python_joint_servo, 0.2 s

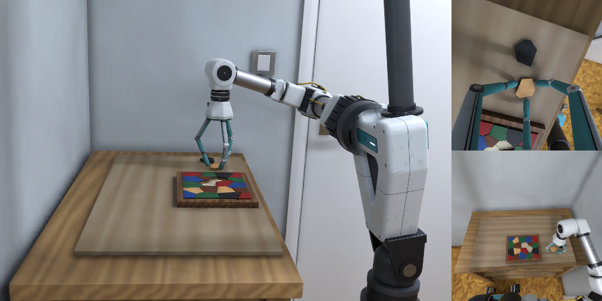R joints 127 98 -100 108 -89 106 25, 390 -497 33, 0 0 -100, -97 25 0, 48, tips 0 -30 200, 27 16 200, -26 15 199. Torso joints 214. Base. Camera 550 1040 476, -12 -96 -25, -99 11 4
arm.servo_j([2.216, 1.702, -1.749, 1.880, -1.546, 1.858, 0.435])
arm.gripper.move(0.048)
arm.move_thumb(0.000, -0.030, 0.200)
arm.move_index(0.027, 0.016, 0.200)
arm.move_middle(-0.026, 0.015, 0.199)
torso.move(0.214)
base.move(0.000, 0.000, 0.000)

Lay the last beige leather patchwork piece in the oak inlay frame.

arm.servo_j([2.208, 1.708, -1.753, 1.883, -1.550, 1.845, 0.433])
arm.move_middle(-0.027, 0.015, 0.199)
